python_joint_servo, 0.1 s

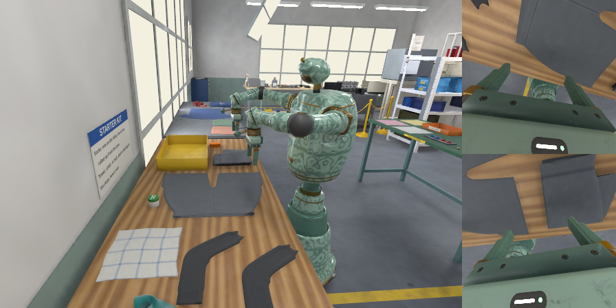R joints 108 65 -103 114 127 -104 81, 422 -315 1064, 1 1 -100, 0 -100 -1, 110. L joints 104 38 -99 113 127 -102 106, 418 145 1059, -1 1 -100, 0 -100 -1, 110. Torso joints 379. Base. Camera 711 1251 1518, -16 -92 -36, -99 16 2
right.servo_j([1.889, 1.132, -1.805, 1.992, 2.215, -1.808, 1.414])
right.gripper.move(0.110)
left.servo_j([1.810, 0.666, -1.724, 1.975, 2.216, -1.786, 1.852])
left.gripper.move(0.110)
torso.move(0.379)
base.move(0.000, 0.000, 0.000)

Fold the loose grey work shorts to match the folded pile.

right.servo_j([1.889, 1.134, -1.804, 1.993, 2.214, -1.808, 1.413])
left.servo_j([1.811, 0.665, -1.724, 1.976, 2.217, -1.786, 1.853])
base.move(0.024, 0.004, 0.022)
